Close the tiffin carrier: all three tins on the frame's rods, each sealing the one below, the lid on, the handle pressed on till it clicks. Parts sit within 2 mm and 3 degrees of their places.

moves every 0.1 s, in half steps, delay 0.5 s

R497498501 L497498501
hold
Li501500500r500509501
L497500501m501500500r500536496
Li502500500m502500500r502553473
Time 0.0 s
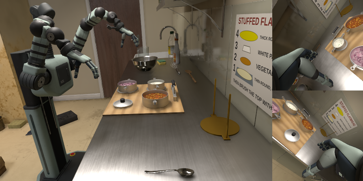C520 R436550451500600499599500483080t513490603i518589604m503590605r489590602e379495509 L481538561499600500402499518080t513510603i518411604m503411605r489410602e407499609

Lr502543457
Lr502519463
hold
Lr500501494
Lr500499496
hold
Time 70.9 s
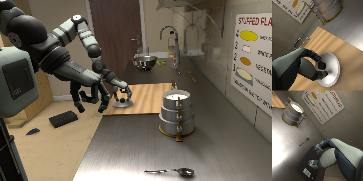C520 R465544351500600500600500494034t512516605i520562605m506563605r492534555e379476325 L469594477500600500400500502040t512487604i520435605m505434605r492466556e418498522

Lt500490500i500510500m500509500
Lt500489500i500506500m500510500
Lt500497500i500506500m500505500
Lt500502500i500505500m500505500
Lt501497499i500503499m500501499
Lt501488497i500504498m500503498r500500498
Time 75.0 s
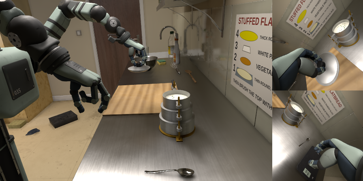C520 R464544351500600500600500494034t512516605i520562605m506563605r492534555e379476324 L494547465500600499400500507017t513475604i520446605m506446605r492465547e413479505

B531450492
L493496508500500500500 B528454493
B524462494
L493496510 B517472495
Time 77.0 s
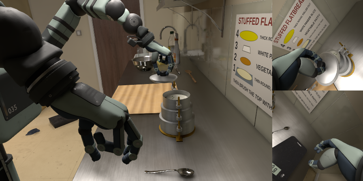C520 R481544307500600500600500490034t512516605i520562605m506563605r492534555e395476285 L515547421500600500401500511017t513475604i520446605m506446605r492465547e437479464

L505530497
L495516503
L495504503
hold
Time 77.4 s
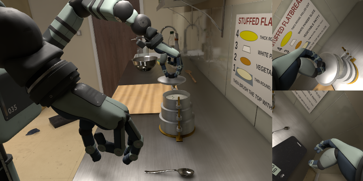C520 R482544307500600500600500490034t512516605i520562605m506563605r492534555e395476285 L525550416499600500401499513017t513475604i520446605m506446605r492465547e443482457

hold
hold
hold
hold
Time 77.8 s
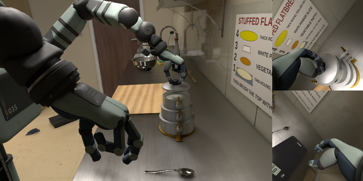C520 R482544307500600500600500490034t512516605i520562605m506563605r492534555e395476285 L525554415500600500401500513017t513475604i520446605m506446605r492465547e445483456

hold
hold
L499514502501500496500
L499530502500500494500
L499534502
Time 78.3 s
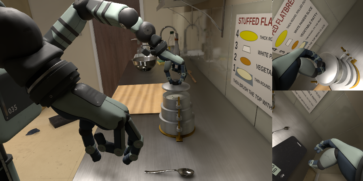C520 R482544307500600500600500490034t512516605i520562605m506563605r492534555e395476285 L526554415500600500401500513017t513475604i520446605m506446605r492465547e445483456

L499526502
L498520499
L496514499
L496508501
hold
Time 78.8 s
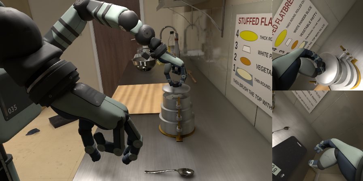C520 R482544307500600500600500490034t512516605i520562605m506563605r492534555e395476285 L526558415502600500401502513017t513475604i520446605m506446605r492465547e447485457

hold
Lt501489497i499507498m499505498r500499500
Lt500496499i500502499m500502499r500499500
Lt500501500i500499500m501500500r500501500
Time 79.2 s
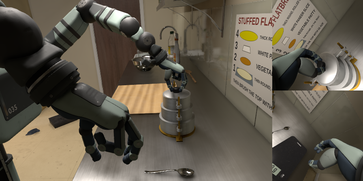C520 R482544307500600500600500490034t512516605i520562605m506563605r492534555e395476285 L526562415503600500401503513016t513475604i520446605m506446605r492465547e448486457

Lm501499500r500501500
L497500501t500501500i500499500m500499500
Lt500501500
Lt500503500i500497500m500497500
Lt500508500i499492500m500493500r500501502
Lt500511500i499491500m500491500r500501504
Lt500507500r500501505
Lr500501505
Lr500500504
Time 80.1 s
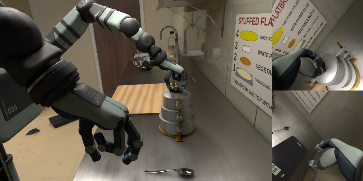C520 R482544307500600500600500490034t512516605i520562605m506563605r492534555e395476285 L526563415502600500401502513021t512477604i520444605m506444605r492465547e448487457

Lr500500503
hold
L497494501
L497482501
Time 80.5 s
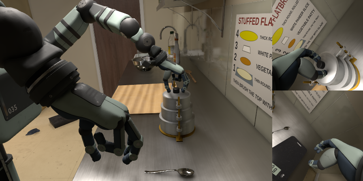C520 R482544307500600500600500490034t512516605i520562605m506563605r492534555e395476285 L526563415502600500401502513039t512487604i520435605m506435605r492466551e448487457

L497468501
L497452501
L497442501
L496448501
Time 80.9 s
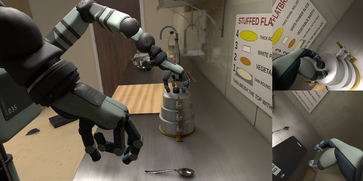C520 R482544307500600500600500490034t512516605i520562605m506563605r492534555e395476285 L526563415502600500401502513040t512487604i520434605m506434605r492466555e448486457

L496462501
L497480501
hold
hold
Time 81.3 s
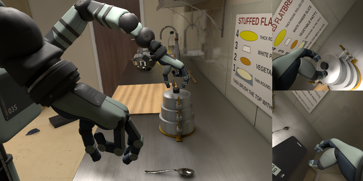C520 R482544307500600500600500490034t512516605i520562605m506563605r492534555e395476285 L526555415502600500401502513040t512487604i520434605m506434605r492466555e445483456

hold
L500500525499500497500
L505500552499500496500
L510500583499500496500e491516554
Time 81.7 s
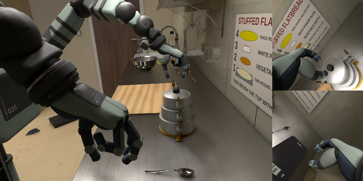C520 R482544307500600500600500490034t512516605i520562605m506563605r492534555e395476285 L526549415502600500401502513040t512487604i520434605m506434605r492466555e443481456

L512500602499498496500e487520563
L513502613500498494500
L513500613500498494500
L513500611500500494500
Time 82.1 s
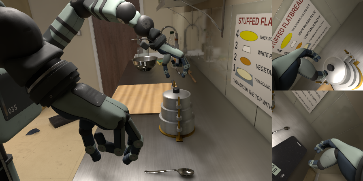C520 R482544307500600500600500490034t512516605i520562605m506563605r492534555e395476285 L526549418503600500401503513040t512487604i520434605m506434605r492466555e442482459

L514498609500500494500
L513500611500498494500
L513502611497498495500
L513502611497498495500
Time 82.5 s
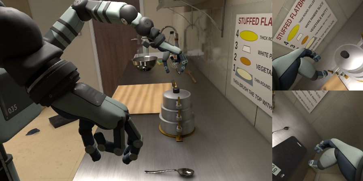C520 R482544307500600500600500490034t512516605i520562605m506563605r492534555e395476285 L530549439507600500401507512040t512487604i520434605m506434605r492466555e438486472

L514504609500498494500
L513514605500498494500
L512528596500498494500
L509550578
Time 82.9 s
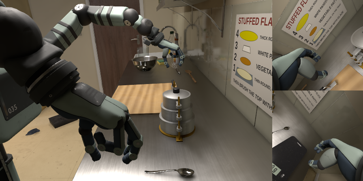C520 R482544307500600500600500490034t512516605i520562605m506563605r492534555e395476285 L534549466512599499401512511040t512487604i520434605m506434605r492466555e435491482

L508566561501500496500
L504578541
L502578521
L500566508e510542509
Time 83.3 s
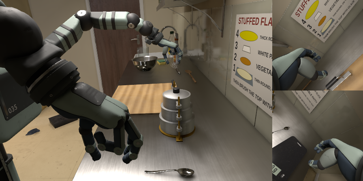C520 R482544307500600500600500490034t512516605i520562605m506563605r492534555e395476285 L537552485515599498402515510040t512487604i520434605m506434605r492466555e435497487

L500548500
L496526499
L497508497
hold
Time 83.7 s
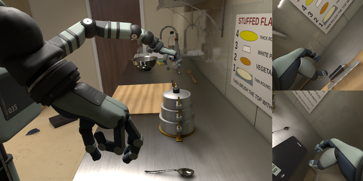C520 R482544307500600500600500490034t512516605i520562605m506563605r492534555e395476285 L538567497517599499402517510040t512487604i520434605m506434605r492466555e438507490

hold
hold
hold
L499496497
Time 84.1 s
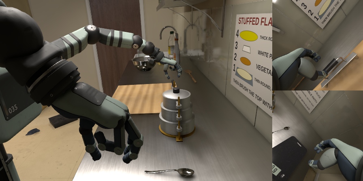C520 R482544307500600500600500490034t512516605i520562605m506563605r492534555e395476285 L539576498517598499402517510040t512487604i520434605m506434605r492466555e439511491

L497496495
L497496495
hold
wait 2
L495510494
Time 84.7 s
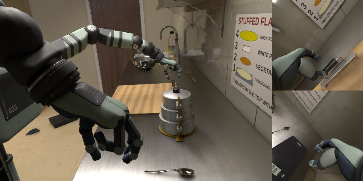C520 R482544307500600500600500490034t512516605i520562605m506563605r492534555e395476285 L539576498517598499402517510040t512487604i520434605m506434605r492466555e439511491

L492522491
L492526493498500499500
L495524496
L496522499
L498518499
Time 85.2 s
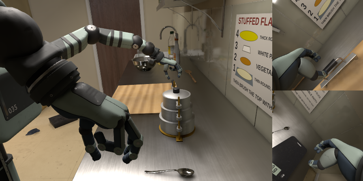C520 R482544307500600500600500490034t512516605i520562605m506563605r492534555e395476285 L539576498517598499402517510040t512487604i520434605m506434605r492466555e439511491

L498510499
L497502497
hold
hold
